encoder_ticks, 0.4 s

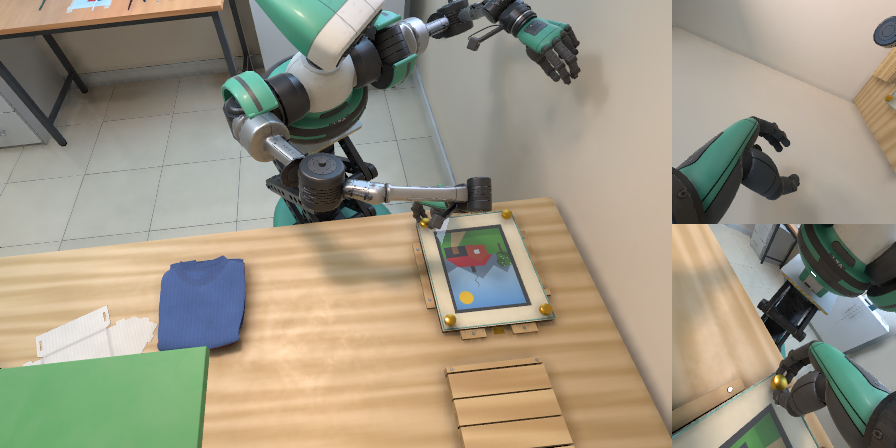R joints 110 1 -101 58 -52 105 56, 485 35 39, 0 -1 -100, -100 -4 0, 15, tips 14 32 124, 24 64 125, 6 61 124, -10 41 58, -22 41 52. L joints 150 105 -98 135 67 -51 6, 505 367 330, 72 24 -65, -68 42 -60, 43, tips 15 -18 125, 24 -76 125, 6 -76 125, -10 -41 66, -21 -39 60. Torso joints 133. Base. Camera 877 -461 922, -49 28 -82, 58 82 -6
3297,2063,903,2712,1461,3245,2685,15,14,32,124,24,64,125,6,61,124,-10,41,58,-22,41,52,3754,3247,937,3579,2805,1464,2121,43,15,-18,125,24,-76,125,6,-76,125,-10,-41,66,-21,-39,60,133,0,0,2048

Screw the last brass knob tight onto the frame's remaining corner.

3310,2296,910,2979,1504,2871,3207,0,18,53,117,22,54,122,5,53,120,-10,43,56,-21,41,52,3754,3249,938,3580,2806,1463,2120,43,15,-17,125,24,-76,125,6,-76,125,-10,-41,66,-21,-39,60,134,0,0,2048
